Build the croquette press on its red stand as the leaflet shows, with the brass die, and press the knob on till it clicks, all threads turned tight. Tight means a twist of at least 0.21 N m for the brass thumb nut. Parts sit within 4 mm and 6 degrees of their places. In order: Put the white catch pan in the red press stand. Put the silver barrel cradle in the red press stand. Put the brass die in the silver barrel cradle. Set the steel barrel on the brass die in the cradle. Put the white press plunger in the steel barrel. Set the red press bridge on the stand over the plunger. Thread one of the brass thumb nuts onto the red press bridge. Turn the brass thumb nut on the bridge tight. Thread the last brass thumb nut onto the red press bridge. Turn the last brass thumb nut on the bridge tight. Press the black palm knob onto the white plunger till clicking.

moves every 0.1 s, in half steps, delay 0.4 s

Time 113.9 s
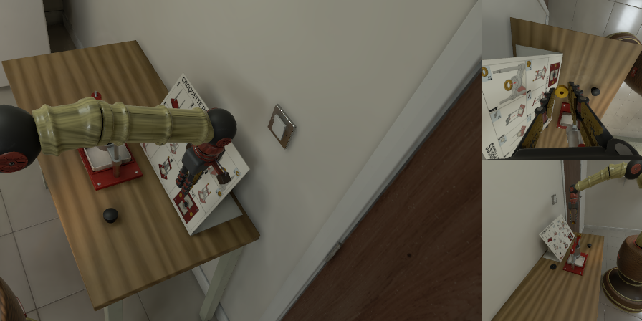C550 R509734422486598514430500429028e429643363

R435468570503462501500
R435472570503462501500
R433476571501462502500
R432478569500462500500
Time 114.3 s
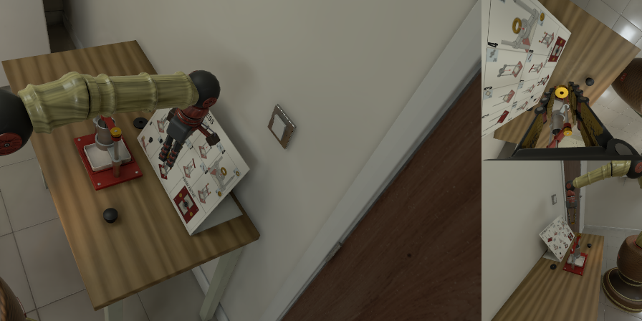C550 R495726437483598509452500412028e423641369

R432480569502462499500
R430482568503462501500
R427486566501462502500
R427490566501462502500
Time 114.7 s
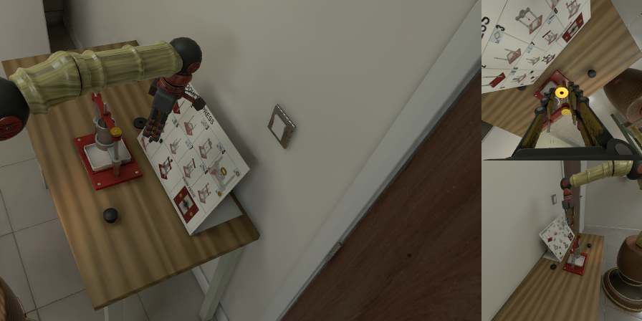C550 R483721451480598505475500403028e420642377

R424492563501462502500
R421496562503462501500
R420502558502464499500
R421506554502470499500
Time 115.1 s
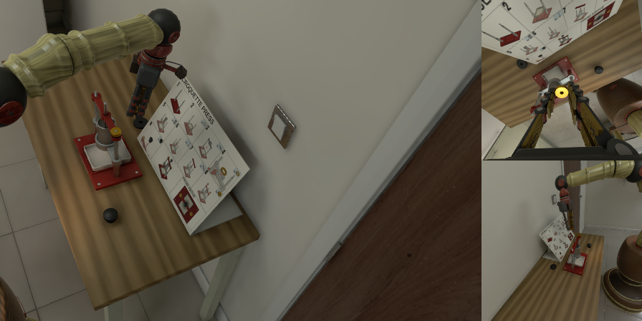C550 R467718468480598498507499400028e415645387

R429512547501476502500
R440518537501482502500
R456524525501490502500
R467522515503494501500
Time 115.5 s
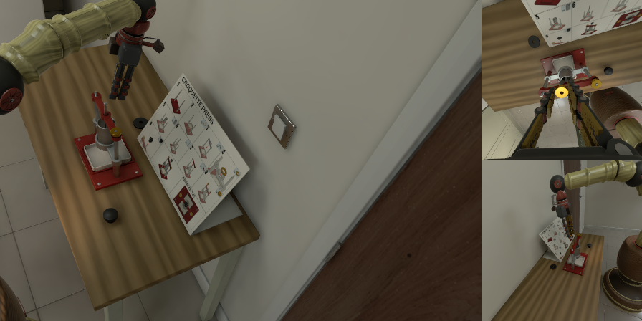C550 R450718483481598492535499406028e410649396

R480518504
R491510499
R499502496
hold
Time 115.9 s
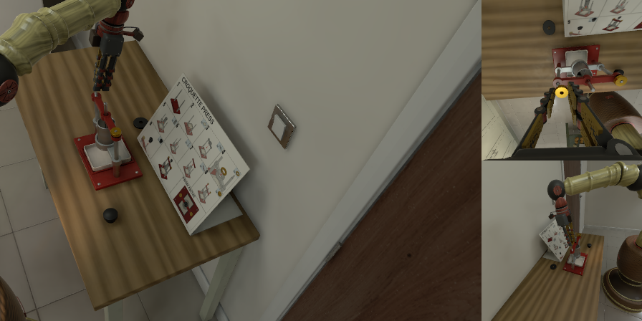C550 R437722492482598490547499412028e406652403

R499496498
hold
hold
hold
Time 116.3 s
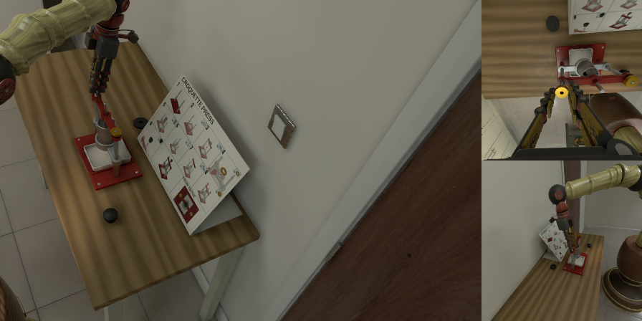C550 R435725493482598490549500413028e404652403

R502496493
R504496492
R502496493
hold
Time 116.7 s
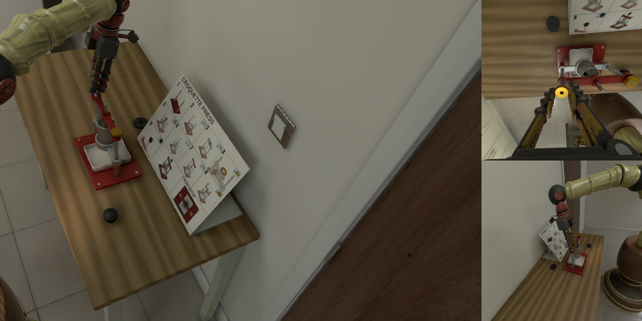C550 R435725493482598490549500413028e404652403

hold
R499502498
R499510498497500499500
R501514497
